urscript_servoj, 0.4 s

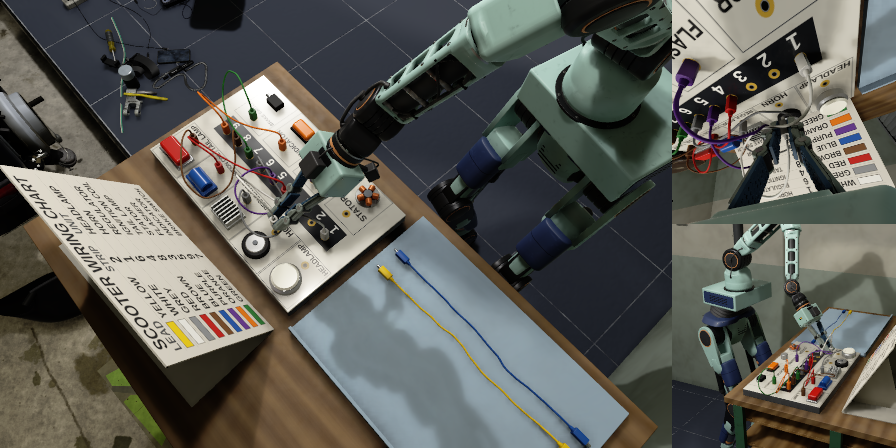R joints -11 43 -31 120 -41 -31 46, 612 -121 92, 66 -6 -75, 9 100 0, 14. Torso joints 401. Base. Camera 729 269 945, -21 -35 -91, -87 50 1
servoj([-0.1969, 0.7587, -0.5330, 2.0977, -0.7152, -0.5335, 0.8018])
rq_move(229)
set_torso([0.401])
set_base([0.000, 0.000, 0.0000])

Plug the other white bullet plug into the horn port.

servoj([-0.1985, 0.7831, -0.5325, 2.0917, -0.6940, -0.5455, 0.7914])
rq_move(255)
set_base([0.000, 0.000, -0.0001])
